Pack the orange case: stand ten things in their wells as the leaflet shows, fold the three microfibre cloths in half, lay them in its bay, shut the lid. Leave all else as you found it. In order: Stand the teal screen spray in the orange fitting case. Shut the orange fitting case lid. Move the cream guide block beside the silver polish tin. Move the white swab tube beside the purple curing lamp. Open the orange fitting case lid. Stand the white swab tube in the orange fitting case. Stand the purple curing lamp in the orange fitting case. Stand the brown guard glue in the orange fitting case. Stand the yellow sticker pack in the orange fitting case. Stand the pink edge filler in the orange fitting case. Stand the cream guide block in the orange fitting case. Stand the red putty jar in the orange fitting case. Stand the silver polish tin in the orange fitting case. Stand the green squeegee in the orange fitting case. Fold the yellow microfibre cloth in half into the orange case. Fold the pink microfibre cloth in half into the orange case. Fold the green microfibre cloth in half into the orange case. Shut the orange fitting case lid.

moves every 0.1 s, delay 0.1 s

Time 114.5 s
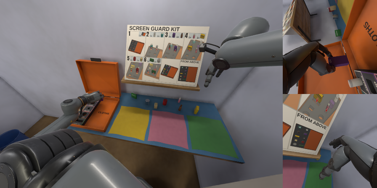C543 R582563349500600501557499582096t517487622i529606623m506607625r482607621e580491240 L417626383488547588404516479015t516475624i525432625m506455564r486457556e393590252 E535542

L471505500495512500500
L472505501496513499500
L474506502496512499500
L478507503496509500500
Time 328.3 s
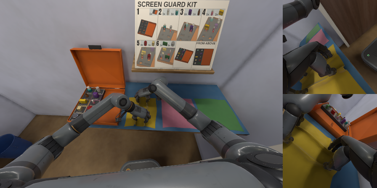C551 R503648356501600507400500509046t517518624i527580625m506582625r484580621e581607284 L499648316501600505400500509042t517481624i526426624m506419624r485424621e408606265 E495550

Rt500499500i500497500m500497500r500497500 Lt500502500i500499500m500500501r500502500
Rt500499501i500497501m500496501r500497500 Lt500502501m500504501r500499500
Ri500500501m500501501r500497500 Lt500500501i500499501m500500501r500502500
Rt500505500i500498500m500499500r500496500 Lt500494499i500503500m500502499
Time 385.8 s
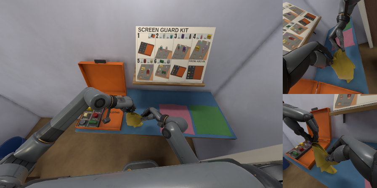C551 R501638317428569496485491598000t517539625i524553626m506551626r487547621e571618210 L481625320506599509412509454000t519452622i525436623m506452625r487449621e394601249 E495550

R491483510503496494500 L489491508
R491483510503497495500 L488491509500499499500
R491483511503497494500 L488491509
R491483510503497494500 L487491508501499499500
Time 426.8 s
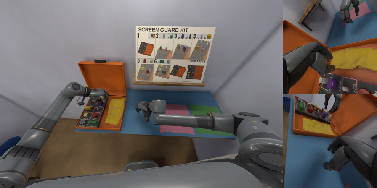C551 R505657334499600500433499574045t517516623i526578625m506578624r485579621e604590283 L428647355504600508416508447022t517473624i525434624m506434625r486434621e395600255 E495550

R527503502500516500500
R527504503500515500500e511500484
R526506502500515500500e510499485
R526506502500516500500
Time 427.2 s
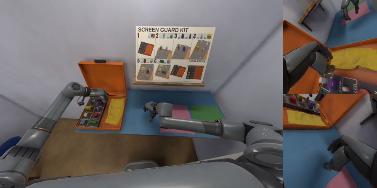C551 R517659335499600500452499588045t517516623i526578625m506578624r485579621e608590275 L428647355504600508416508447022t517473624i525434624m506434625r486434621e395600255 E495550

R527508501499516500500
R527509502500516500500
R526510502500516500500
R525511502500516500500
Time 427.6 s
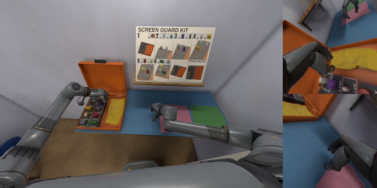C551 R528663336499600500475500597045t517516623i526578625m506578624r485579621e611592268 L428647355504600508416508447022t517473624i525434624m506434625r486434621e395600255 E495550

R524512502500516500500
R523514501500515500500
R520517501500513500500e499506491
R516521500501511500500e497507493
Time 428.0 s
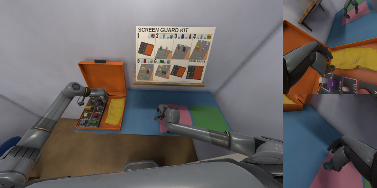C551 R538669337498600500497500600045t517516623i526578625m506578624r485579621e611595263 L428647355504600508416508447022t517473624i525434624m506434625r486434621e395600255 E495550

R511518501501508500500e496508494
R507514500501505500500e496507495
R503507500
R501502499500501500500
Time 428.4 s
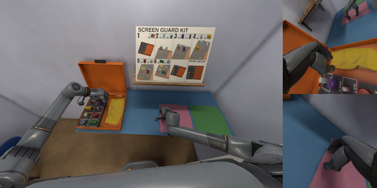C551 R542675337498600502506498600045t517516623i526578625m506578624r485579621e610597261 L428647355504600508416508447022t517473624i525434624m506434625r486434621e395600255 E495550

hold
R500500500
hold
R503500500
R505501500
R506503500499500500500
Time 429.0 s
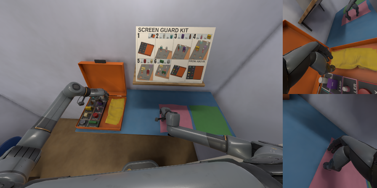C551 R543675337498600502506498600045t517516623i526578625m506578624r485579621e611597260 L428647355504600508416508447022t517473624i525434624m506434625r486434621e395600255 E495550

R506504500498500500500
R504505500
R502505500
R500504500
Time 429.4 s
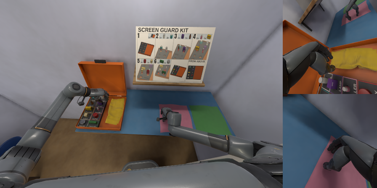C551 R545677337498600500506500600045t517516623i526577625m506578624r485579621e611597260 L428647355504600508416508447022t517473624i525434624m506434625r486434621e395600255 E495550

R500505499
Ri500501500
hold
hold
Rt500506500i499495500m500495501r501494500
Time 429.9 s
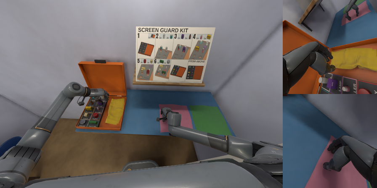C550 R545677338498600500506500600045t517515623i526577625m506578624r485579621e611597260 L428647355504600508416508447022t517473624i525434624m506434625r486434621e395601256 E495550

Rt500511500i499489500m500490500r501488500
Rt500512500i499488500m500488500r501487500
Rt500512500i499488500m500501500r501488499
Rt501506499i500498499m500498499r500497499
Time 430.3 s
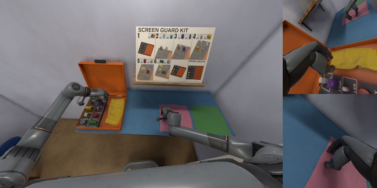C551 R545677338498600501506500600033t516520624i525567625m506572625r486567621e611597260 L428647355504600508416508447022t517473624i525434624m506434625r486434621e395601256 E495550

Rt502517496i499493498m500495499r500498500
Rt503526492i499489496m500490498r500499500
R501505501t503528492i499488496m500489498
Rt502517494i499491497r500498500
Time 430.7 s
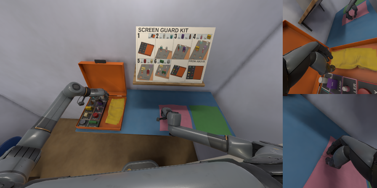C551 R545677338498600501506500600003t518542619i524556622m506569623r486563621e611597260 L428647355504600508416508447022t517473624i525434624m506434625r486434621e395600255 E495550

Rt501508497i500494498m500492498r500497500
Rt501507498i499492498m500493499r500497500
Rt501507497i499491497m500494499r500497500
Rt502508497i499490497m500495500r500497500
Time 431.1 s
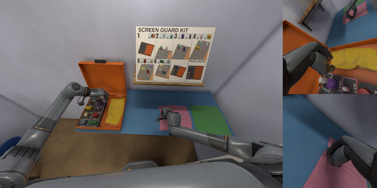C551 R545677338498600501506499600000t518545618i524557623m506562622r486560621e610597260 L428647355504600508416508447022t517473624i525434624m506434625r486434621e395600256 E495550

Rm500495500r500497500
Rt501506498i499491497m500497500r500497500
Rt501504499i499492498r500497500
Rt501500501i500494499m500501501
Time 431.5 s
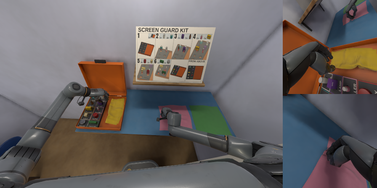C551 R545677338498600501506500600000t517545619i524556623m506558622r487556621e611597260 L428647355504600508416508447022t517473624i525434624m506434625r486434621e395600255 E495550

Rt500497502i500496499r500498500
Rt500496502i500498499r500498500
Rt500495502i500499500m500501501
Rt500496502i500501501m500501501
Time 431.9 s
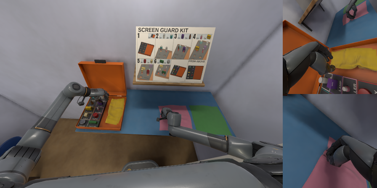C551 R545677338498600500506500600000t517540621i524553623m506558623r487554621e611597260 L428647355504600508416508447022t517473624i525434624m506434625r486434621e395600255 E495550

Rt500495502m500502501
Ri500502501
Rr500499500
R500501499t500491502i501508502m500507502r500505501
R501497499t500476504i502523504m500516503r498522503
R501492499t500464502i503532503m500528502r497533501
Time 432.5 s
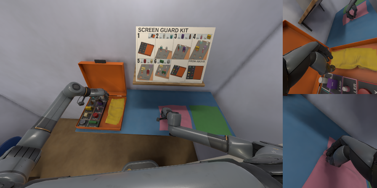C551 R545677337498600500506500600007t517535623i524557624m506561624r487556622e611597260 L428647355504600508416508447022t517473624i525434624m506434625r486434621e395600255 E495550

R500488500t500468500i503532500m500530500r497533499
R499489499502500500500i502521498
R500492499504500500500i501511498r499512498
R500495498505500500500m500504499
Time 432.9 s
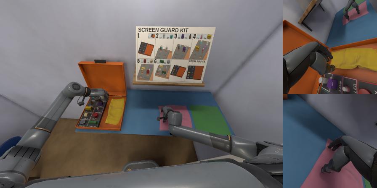C551 R545673337498600502506498600075t517501624i528592626m506593625r483591622e612595260 L428647355504600508416508447022t517473624i525434624m506434625r486434621e395600255 E495550

R500496497505500500500
R500498496504500499500
R500499497504500499500
R499499497503500500500
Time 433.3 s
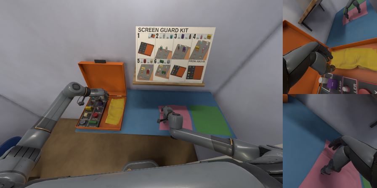C551 R545671336499600509506491599079t517499624i528594625m506595624r483595621e613595257 L428647355504600508416508447022t517473624i525434624m506434625r486434621e395600255 E495550

R500500498502500500500
hold
hold
hold
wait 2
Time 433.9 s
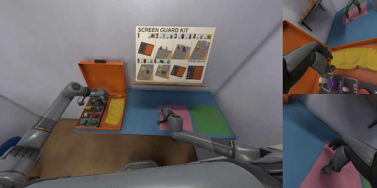C551 R545671335499599511506489599079t517499624i528594625m506595624r483595621e613596255 L428647355504600508416508447022t517473624i525434624m506434625r486434621e395600255 E495550

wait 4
R500500501499500500500
R500500503498500500500
R500500504497500499500
R499501505496500499500
R499502504495500499500e499498512
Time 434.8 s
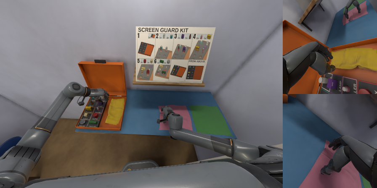C551 R545671337500600508506492600079t517499624i528594625m506595624r483595621e612596258 L428647355504600508416508447022t517473624i525434624m506434625r486434621e395600255 E495550

R499502504496500499500
R500503502496500499500
R500505501497500499500
R500507501
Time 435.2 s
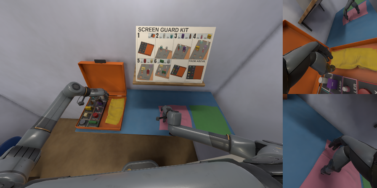C551 R545672338501600502506498600079t517499624i528594625m506595624r483595621e612595261 L428647355504600508416508447022t517473624i525434624m506434625r486434621e395600255 E495550

R500508500
R500508500
R500506500
R500503500
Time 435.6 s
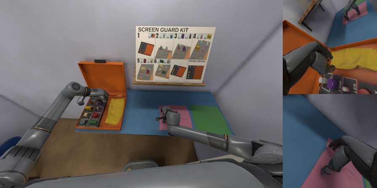C551 R545676338501600501506499600079t517499624i528594625m506595624r483595621e610597261 L428647355504600508416508447022t517473624i525434624m506434625r486434621e395600255 E495550

hold
hold
Rt500502500i500498500m500497500r500497500
Rt500507500i499492500m500491500r501492500
Rt500511500i499489500m500488500r501488500
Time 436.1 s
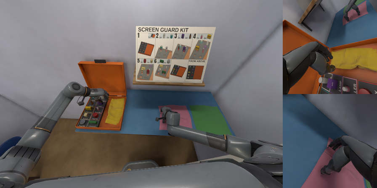C551 R545676338501600501506499600074t517501624i528592625m506592624r483592621e610597261 L428647355504600508416508447022t517473624i525434624m506434625r486434621e395600255 E495550

R500500499t500510500i499489500m500488500r501488500
Rt500510500i499489500m500488500r501488500
Rt500510500i499495500m500495500r500495500
Ri500495500m500495500r500495500
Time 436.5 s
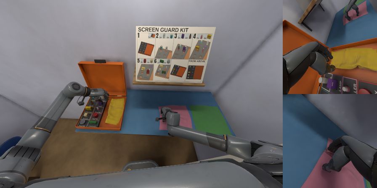C551 R545676338501600501506499600050t517512624i527579625m506579624r485579621e610597261 L428647355504600508416508447022t517473624i525434624m506434625r486434621e395600255 E495550

Rt500500499m500499500r501494500
Rt500507499i499492499m500495500r501492500
Rt500502500i500498500m500498500r500499500
Rt500509499i500495499m500498499r500497500
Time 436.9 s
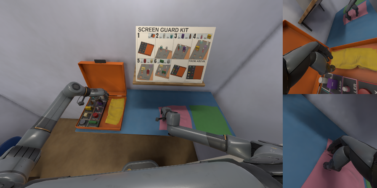C551 R545676338501600501506499600037t517520623i526573624m506575624r485572621e610597261 L428647355504600508416508447022t517473624i525434624m506434625r486434621e395600255 E495550

Rt500499500i500502500m500501500r500503500
hold
hold
hold
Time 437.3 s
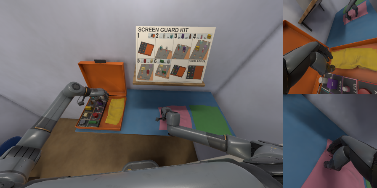C551 R545676338501600501506499600039t517519623i526575624m506575624r485575621e610597261 L428647355504600508416508447022t517473624i525434624m506434625r486434621e395600255 E495550

R500499499
R500499498
hold
R500500498
hold
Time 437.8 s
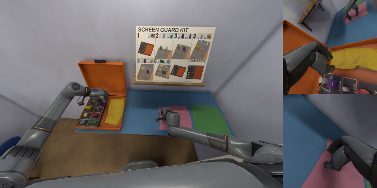C551 R545676337501600501506499600039t517519623i526575624m506575624r485575621e610597261 L428647355504600508416508447022t517473624i525434624m506434625r486434621e395600255 E495550

R500500499
R500499499
hold
R500500499
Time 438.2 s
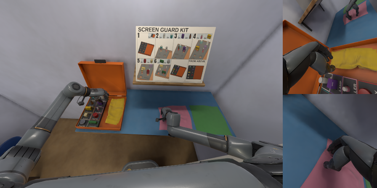C551 R545676337501600501506499600039t517519623i526575624m506575624r485575621e610597260 L428647355504600508416508447022t517473624i525434624m506434625r486434621e395600255 E495550

hold
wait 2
R500497500t500494500i501506500m500506500r499506500
R500494500t500488500i501511500m500511500r499512500
R500493501t500483500i502516500m500516500r499515500
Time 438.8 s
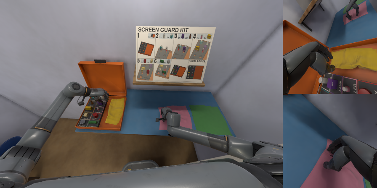C551 R544675337501600501506499600049t517514623i527580625m506581624r484580621e611597260 L428647355504600508416508447022t517473624i525434624m506434625r486434621e395600255 E495550

R500493502499500500500t500482500i502517500m500517500r499516500
R501496503498500500500r499512500
R500498503497500500500
R500500504497500501500
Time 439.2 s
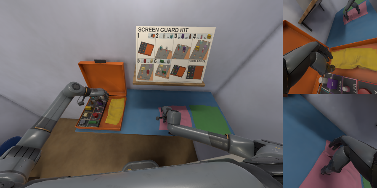C551 R545673338501600498506502600083t517497623i528597625m506597625r483597621e611595262 L428647355504600508416508447022t517473624i525434624m506434625r486434621e395600255 E495550

R500500506497500501500
R501500506496500501500
R501500507496500501500
R502500507497500501500
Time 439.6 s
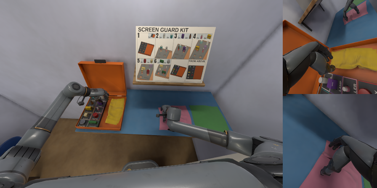C551 R545673340500600493506507600084t517496623i528597625m506597624r483597621e611595265 L428647355504600508416508447022t517473624i525434624m506434625r486434621e395600255 E495550

R501500505498500500500
R501500504499500500500
R500501503499500500500
R500503502499500500500
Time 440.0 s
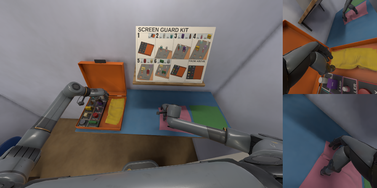C551 R545673342499600491506509599084t517496623i528597625m506597624r483597621e610595266 L428647355504600508416508447022t517473624i525434624m506434625r486434621e395600255 E495550

R500506500
R500507500
R500506500
R500504500
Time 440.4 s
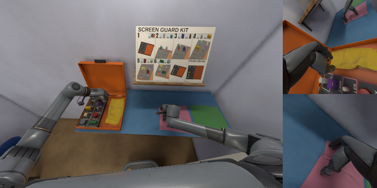C551 R545675343499600490506510599084t517496623i528597625m506597624r483597621e609596266 L428647355504600508416508447022t517473624i525434624m506434625r486434621e395600255 E495550

R500504499
hold
hold
R501504501m500502501
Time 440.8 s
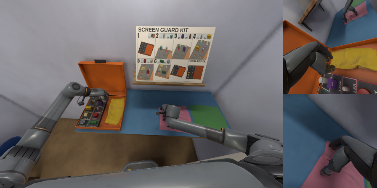C551 R545676343500600491506509599084t517496623i528597625m506596624r483597621e609596266 L428647355504600508416508447022t517473624i525434624m506434625r486434621e395600256 E495550

R501504502
R502504504e500498505
R502504506m500505501e499497506
R503504508m500507501
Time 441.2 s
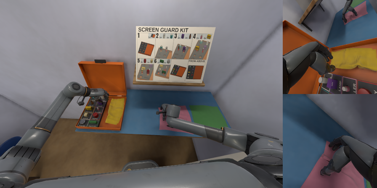C550 R545676345500600491506509599081t517496623i528597625m506591624r483597621e609596268 L428647355504600508416508447022t517473624i525434624m506434625r486434621e395600256 E495550

R503504510m500510500
R504504511m500513500
R504504512m500515500
R504504512m500517500
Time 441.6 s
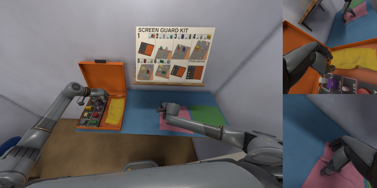C550 R546676348500600491506509599081t517496623i528597625m506590624r483597621e608596270 L428647355504600508416508447022t517473624i525434624m506434625r486434621e396601256 E495550

R503504512m500517500
R503504511m500518499
R504504511m500518499
R504504511m500518499
